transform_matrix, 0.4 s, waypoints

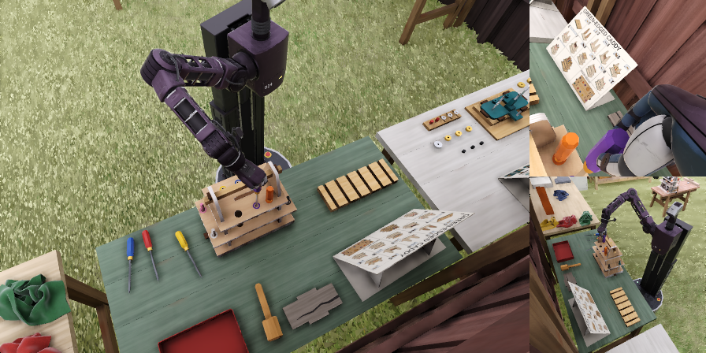R 416 -366 398, -3 18 -98, 97 22 2, 12, tips 13 22 104, 13 54 105, 6 38 53, -8 36 47, -19 35 43. Base. Camera 783 -704 1300, -35 35 -87, 69 72 1
matrix: -0.223 0.975 -0.025 0.416 0.958 0.224 0.179 -0.366 0.180 0.016 -0.983 0.398; gripper: 0.012; thumb: 0.013 0.022 0.104; index: 0.013 0.054 0.105; middle: 0.006 0.038 0.053; ring: -0.008 0.036 0.047; little: -0.019 0.035 0.043
base: 0.000 0.000 0.000

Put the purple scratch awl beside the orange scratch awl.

matrix: -0.227 0.974 -0.027 0.409 0.958 0.228 0.175 -0.373 0.177 0.013 -0.984 0.348; gripper: 0.000; thumb: 0.013 0.033 0.101; index: 0.014 0.041 0.102; ring: -0.009 0.036 0.047; little: -0.018 0.035 0.043
